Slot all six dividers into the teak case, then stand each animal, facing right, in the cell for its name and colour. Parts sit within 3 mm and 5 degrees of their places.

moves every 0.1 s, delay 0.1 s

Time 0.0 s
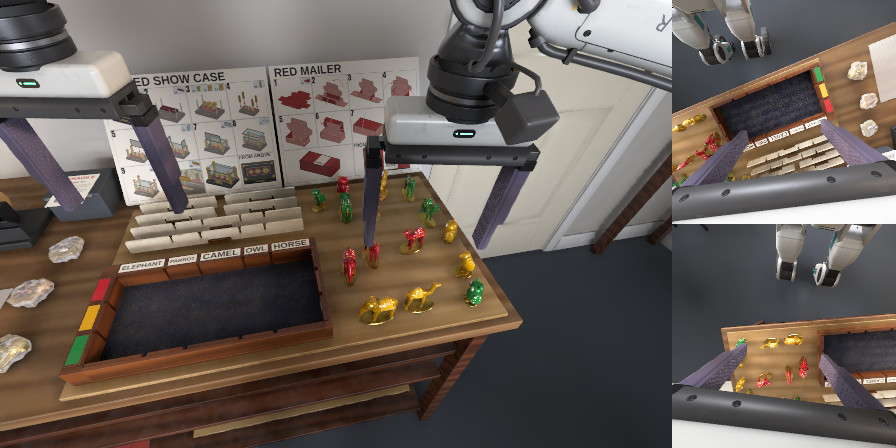C544 R527574317500600500400500504128e594522288 L432567325500600500400500504128e384499267 E502544

hold
B505500500
B518500500
B533500500
B541500500
B538500500
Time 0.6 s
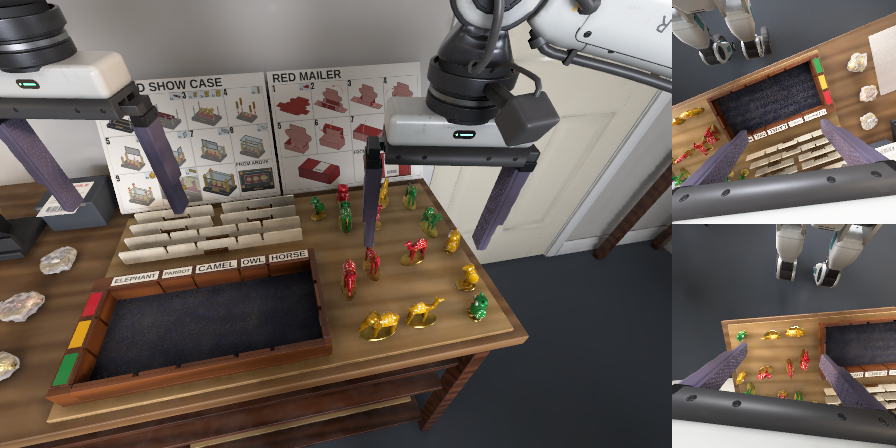C544 R527574317500600500400500504128e594522285 L432567325500600500400500504128e384499265 E502544

B526500500
B510500498
B500500487
B497500470
R502500500 B499500453
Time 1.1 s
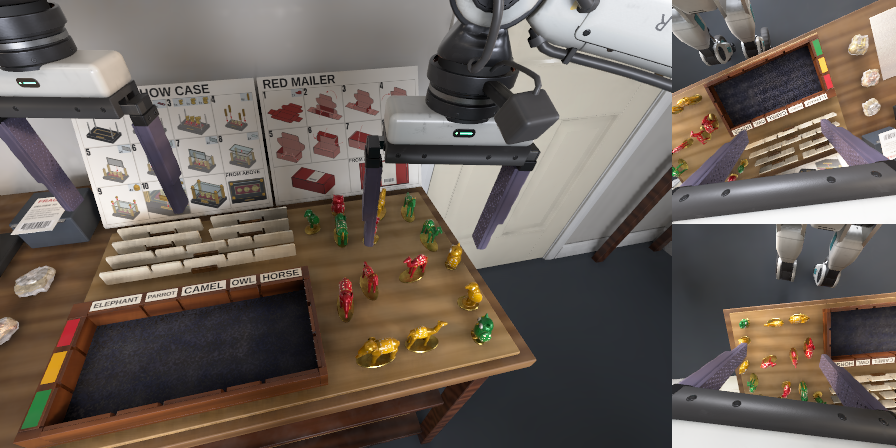C544 R527574317500600500400500504128e593522289 L432567325500600500400500504128e384499266 E502544

L502500502 B500500443
B500500442
B500500448
B501500461
L499501500 B501500480
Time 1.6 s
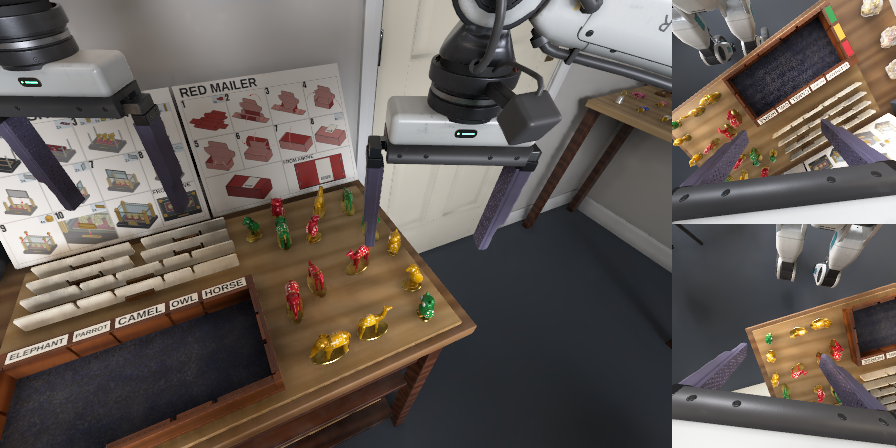C544 R527574317500600500400500504128e593522289 L432567326500600500400500504128e384499266 E502544

hold
R498500500 L498500499
hold
R500500500
hold
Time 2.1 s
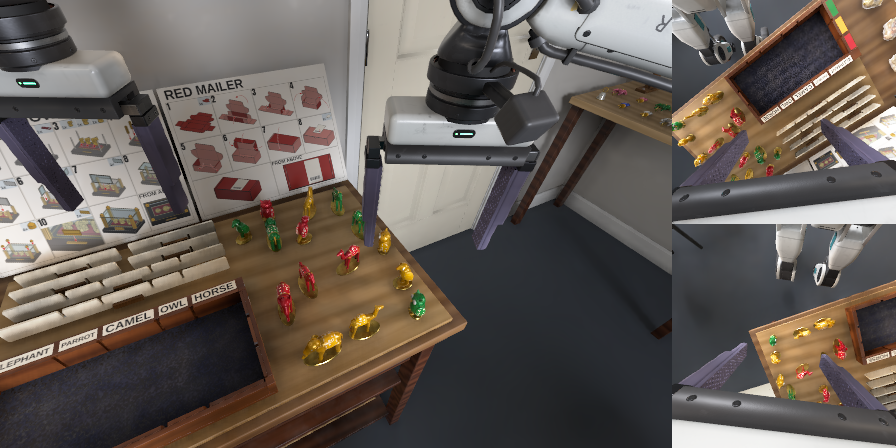C544 R527574317500600500400500504128e594522288 L432567325500600500400500504128e384499267 E502544

hold
hold
E510503
E535512
E565522
E586529
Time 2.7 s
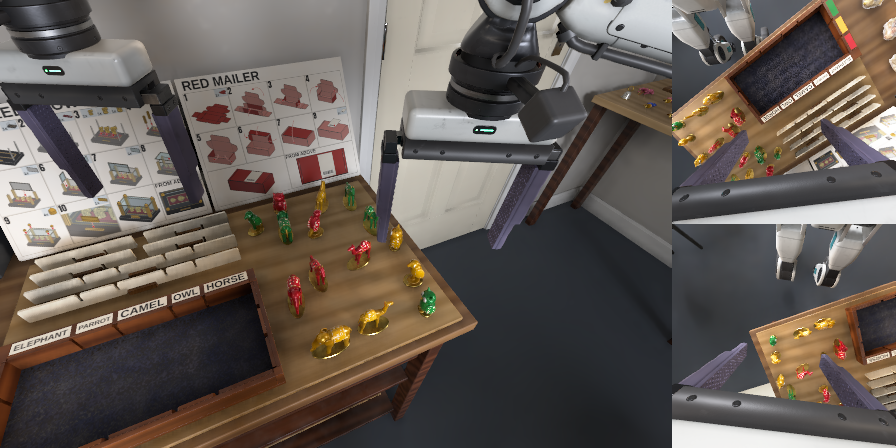C546 R533574314500600500401500512128e599521280 L440566331500600500401500512128e388498276 E506546

E586529
E564521
hold
hold
hold
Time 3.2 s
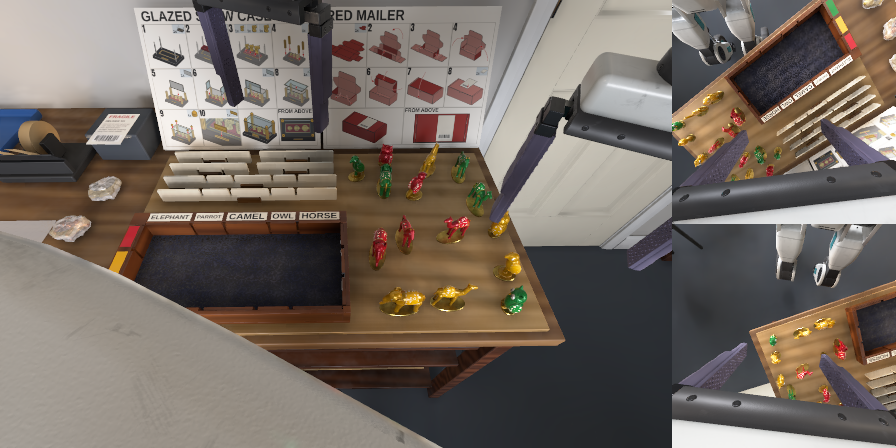C552 R561571298500600500411500546128e610519243 L479564346500600500411500546128e412496313 E527553

hold
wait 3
L499500500
L497499502
L492498505501499500500
L486496508502499501500e492498494
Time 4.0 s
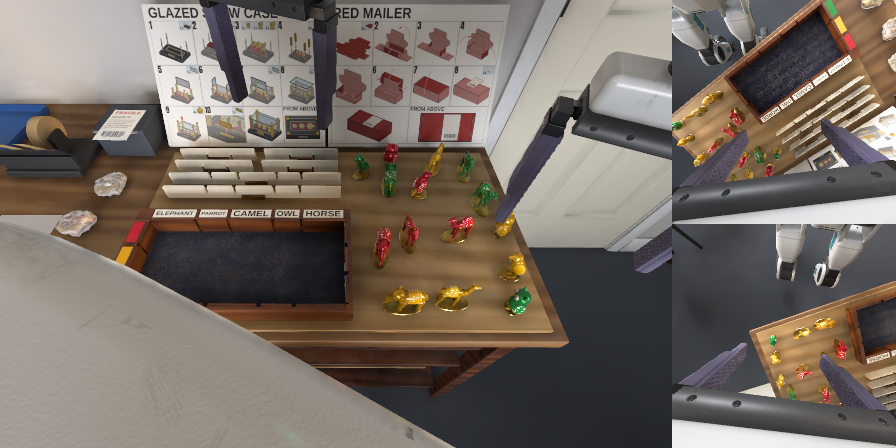C553 R562571298500600500412500547128e610519242 L479563347500600500411500546128e412496314 E527553

L481495510503499501500e490497492
L476494513503498501500e486497490
L471494514503498501500e483498489
L466493515504498501500e481500487
L461493515504498501500e479502485
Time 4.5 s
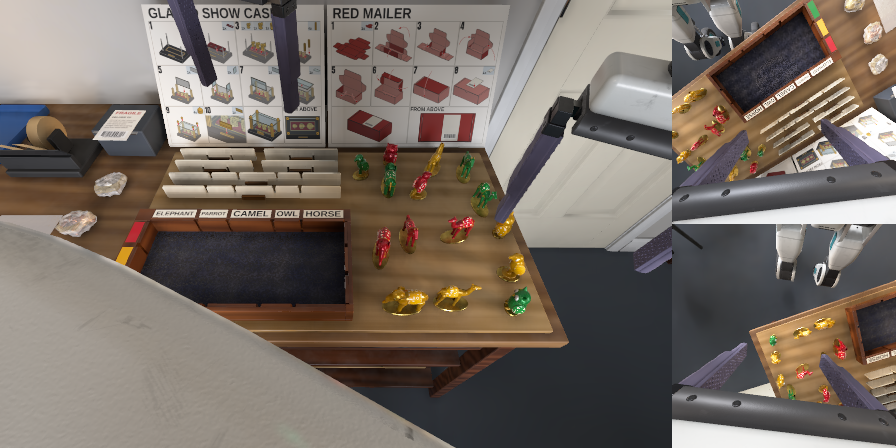C553 R562571298500600500412500547128e610519242 L466561354499600506410496543128e405495310 E527553

L457494514503497501500e477504484
L455497512503497501500e476505483
L453500509e476508482
L453503507501499500500e476512482
L454506505501499499500e476515483
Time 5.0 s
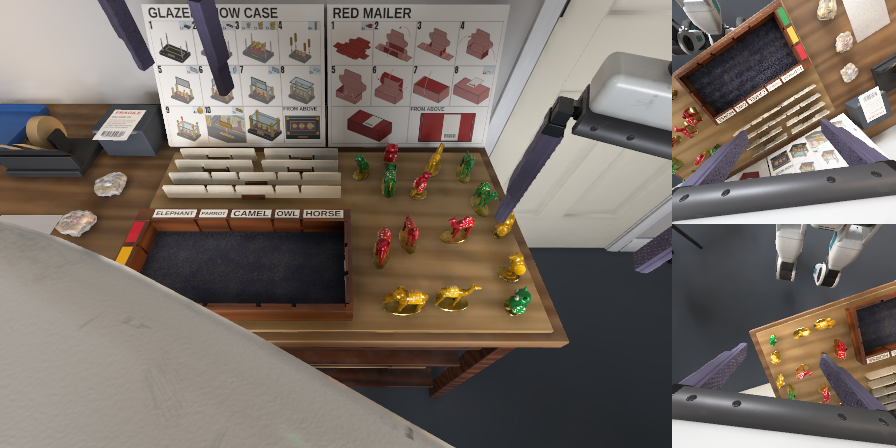C553 R562571298500600500412500547128e610519242 L442559360498599511408494540128e392498301 E527553

L456511502500501499500e477518484
L460516499499502499500e479522486
L466521497498503498500e481526488
L473525496498505498500e484528491
L480529496497508498500e488529495
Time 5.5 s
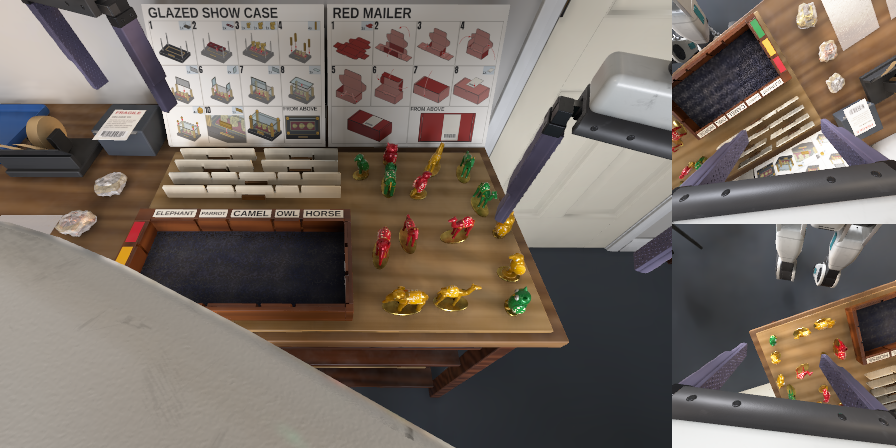C553 R562571298500600500412500547128e610519242 L421567360503600509410499543128e379510292 E527553

L488531496497510497500e491529497
L497532496497511497500e495531502
L505532496497513497500e498532506
L511531497497515497500e502530510
L518529499498517498500e506529513
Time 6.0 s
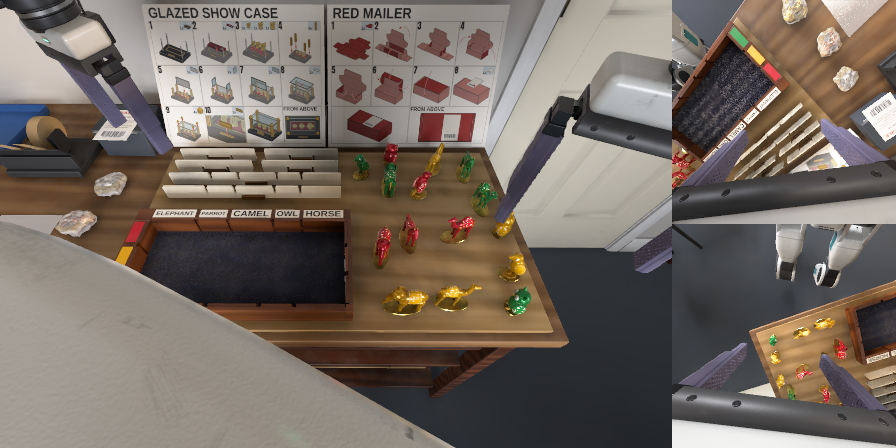C553 R562571298500600500412500547128e611519242 L418584358511599502421508561128e375527292 E527553

Re500499499 L523526500498518499500e509527515
L526522502499518499500e512523517
L529517504500520499500e515519520
L530515503500520500500e516515519
L529510504502519501500e517511519
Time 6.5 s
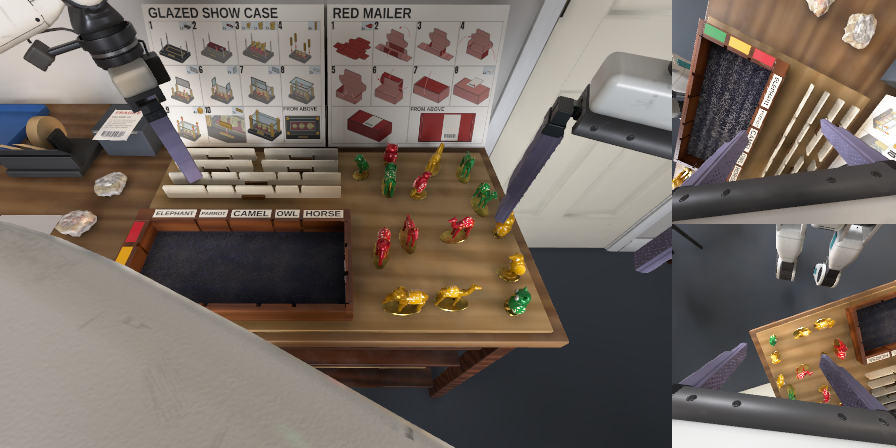C553 R562571298500600500412500547128e610518242 L432597359513599495448511585128e381541300 E527553

L528507505502518502500e517508518
L527504505502517502500e517503518
L524501505503516503500e516500516
L521499505503515503500e515499514
L519499505503514503500e514497513
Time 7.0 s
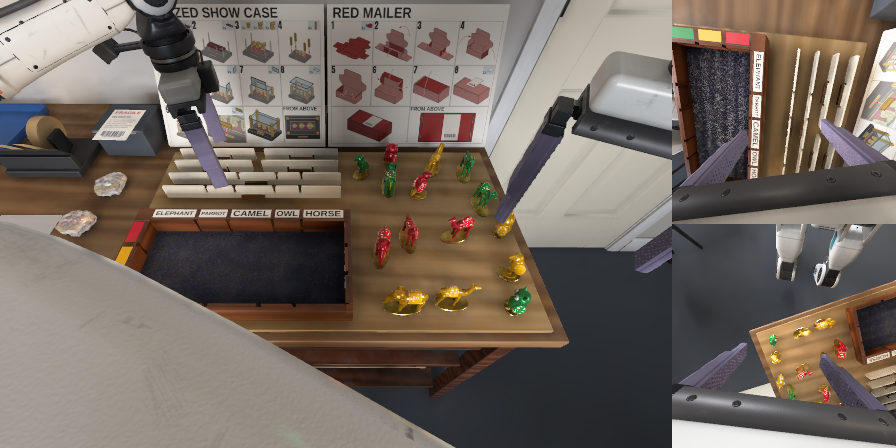C553 R562571298500600500412500547128e610518242 L446599362506600496479505598128e390545310 E527553

L516498505503512503500e512496511
L513497504502510502500e511498509
L510497503502508502500e509498507
L507498503502505502500e506497505
L505499502501503501500
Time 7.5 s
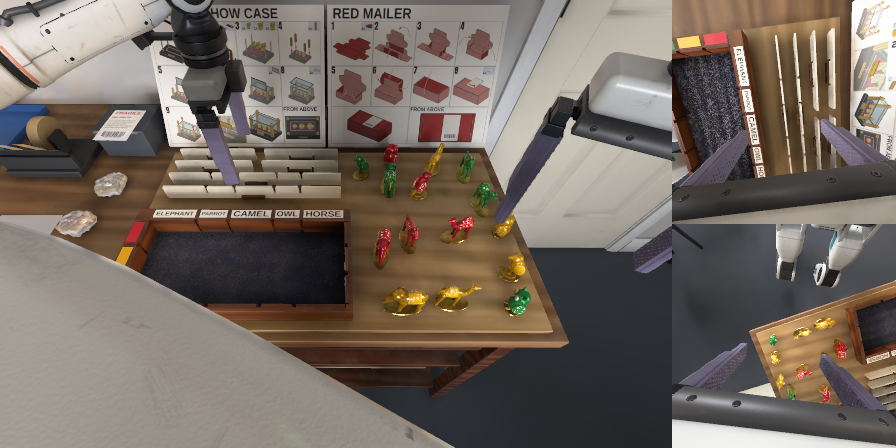C553 R562571298500600500412500547128e610518242 L454598364501600499498501600128e397543316 E527553

L502499501500502500500
hold
hold
L500506500500500500460
L500513500500500500460
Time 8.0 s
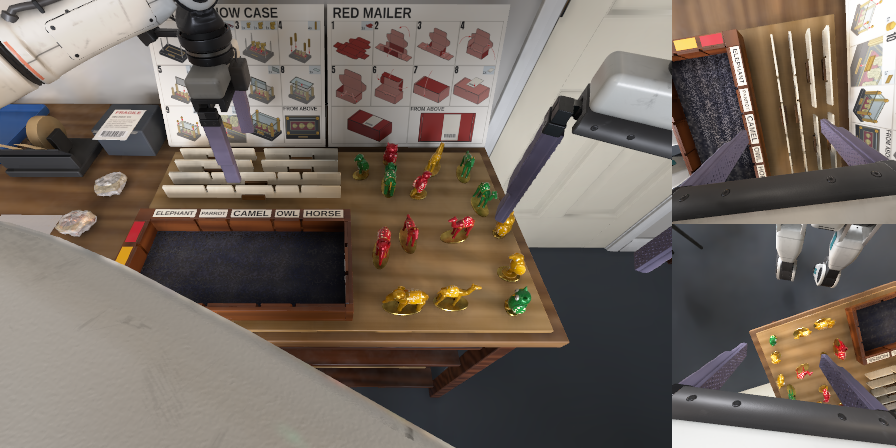C553 R562571298500600500412500547128e610518242 L455598364500600500501500600128e398543317 E527553

L500516500500500500460
L500516500
L500516500500500500460
L500516500500500500460
L500515500501500500460
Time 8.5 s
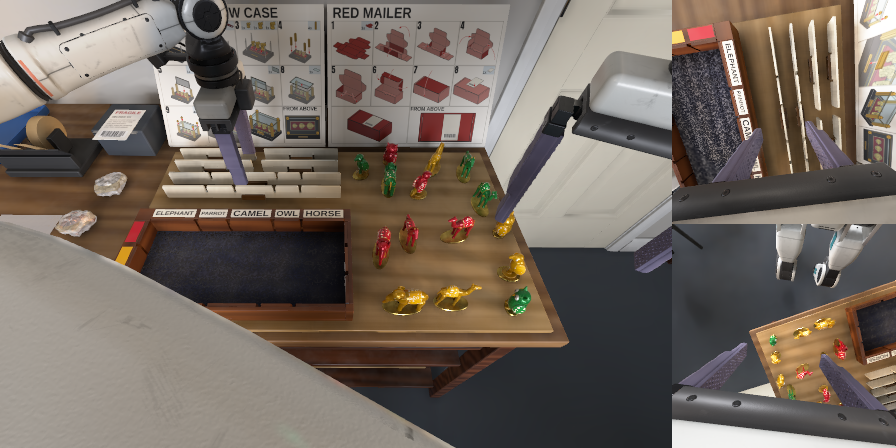C553 R562571298500600500412500547128e610518242 L454606364500600499501501600066e398545316 E527553

L500515500501500500464
L500515500500500500500
L500516500
L500519500
L500521500
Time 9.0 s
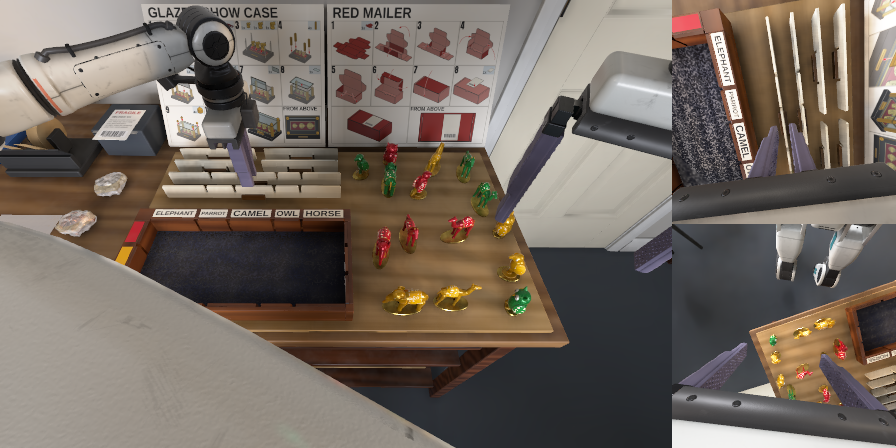C553 R562571298500600500412500547128e610518242 L454615364500600500501500600020e398547315 E527553

L501520500
L501517500500500500480
L500510500
hold
hold
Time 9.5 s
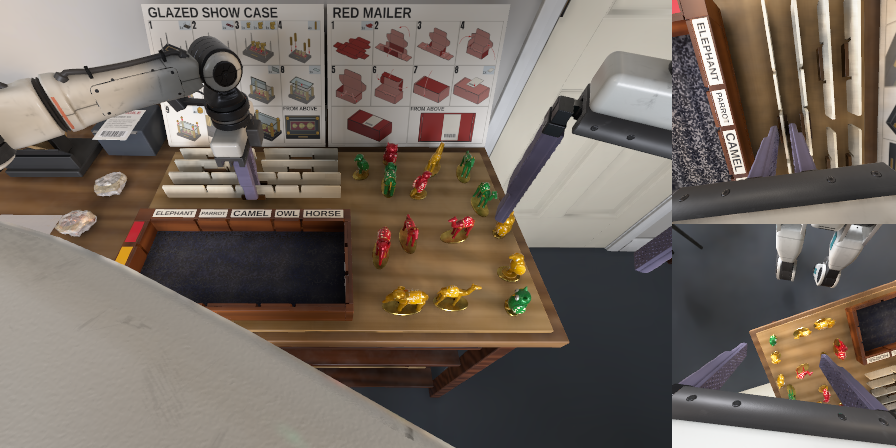C553 R562571298500600500412500547128e610518242 L455624364500600500501500600019e398550315 E527553

hold
hold
L500498500
L500490500
L500480498
L501470488
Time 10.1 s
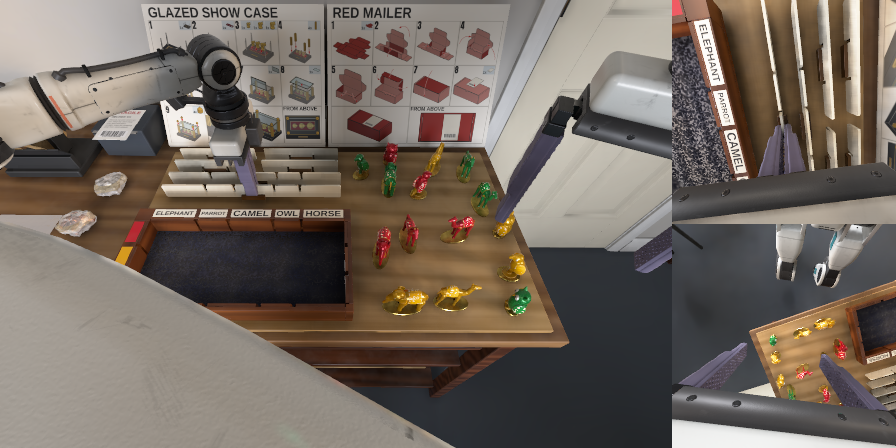C553 R562571298500600500412500547128e610518242 L454622364500600500501500600003e398550315 E527553

L502465475
L502476458e482486488
L502491444e478487483
L503499437
L503501436
